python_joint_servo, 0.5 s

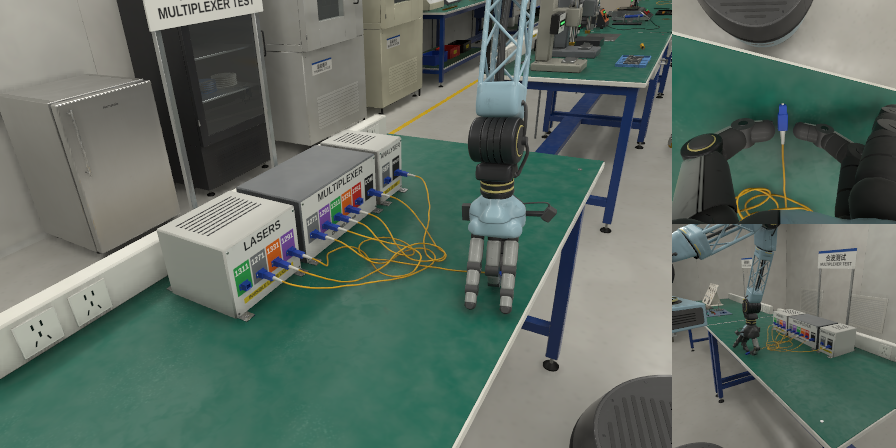R joints 15 58 28 124 105 -22 171, 521 99 3, -8 4 -100, 9 100 3, 22, tips 0 -23 157, 30 123 159, 0 22 160, -30 125 157. Torso joints 610. Camera 516 1005 585, 31 -83 -46, -95 -32 -7
arm.servo_j([0.257, 1.013, 0.483, 2.167, 1.834, -0.377, 2.990])
arm.gripper.move(0.022)
arm.move_thumb(0.000, -0.023, 0.157)
arm.move_index(0.030, 0.123, 0.159)
arm.move_middle(0.000, 0.022, 0.160)
arm.move_ring(-0.030, 0.125, 0.157)
torso.move(0.610)

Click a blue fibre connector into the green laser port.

arm.servo_j([0.256, 1.017, 0.482, 2.165, 1.831, -0.377, 2.992])
arm.gripper.move(0.013)
arm.move_thumb(0.000, -0.019, 0.158)
arm.move_index(0.030, 0.125, 0.157)
arm.move_middle(0.000, 0.017, 0.160)
